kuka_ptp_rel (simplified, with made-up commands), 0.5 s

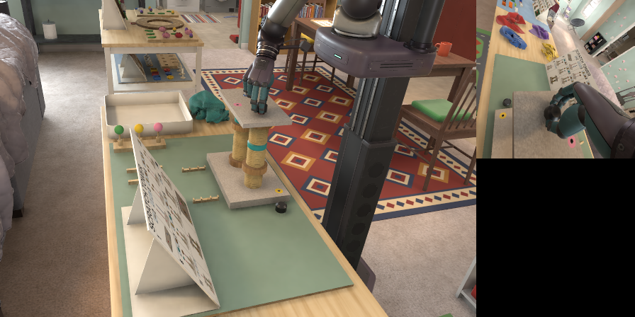R joints -43 60 -51 135 -60 -72 30, 371 73 315, 0 0 -100, 61 79 0, 28, tips 16 23 124, 24 67 126, 5 65 125, -10 43 56, -22 42 51. Torso joints 953. Base. Camera 795 1062 773, -30 -81 -51, -95 31 8

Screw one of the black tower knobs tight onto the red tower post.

PTP_REL {A1 -21.72, A2 -5.51, A3 7.77, A4 2.93, A5 53.54, A6 42.01, A7 26.14}
GRIP(12.6)
